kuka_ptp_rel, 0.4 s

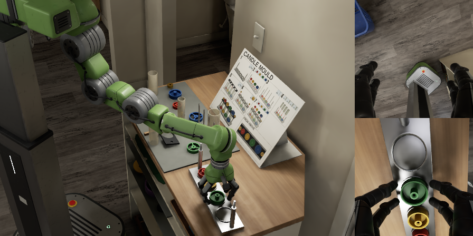R joints 86 20 53 23 141 117 -85, 117 -736 36, 1 -1 -100, -76 65 -1, 56, tips 19 -36 146, 18 36 146, -18 36 146, -18 -36 146. L joints 45 -21 96 43 109 161 -169, 362 478 155, 0 0 -100, 61 -79 0, 126, tips 18 74 147, 18 -74 147, -18 -74 147, -18 74 147. Torso joints 740. Base. Camera -830 -1259 1200, 64 47 -61, 59 -80 0

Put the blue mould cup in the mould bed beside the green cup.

R: PTP_REL {A1 -2.31, A2 -2.78, A3 7.31, A4 0.97, A5 -5.65, A6 9.60, A7 7.23}
R: GRIP(57.2)
R: SET_thumb({thumb_x 0.0, thumb_y -0.5, thumb_z 1.0})
R: SET_index({index_x 0.0, index_y 0.0, index_z 1.0})
L: PTP_REL {A1 -0.01, A2 0.07, A3 -0.05, A4 -0.02, A5 0.00, A6 -0.01, A7 0.02}
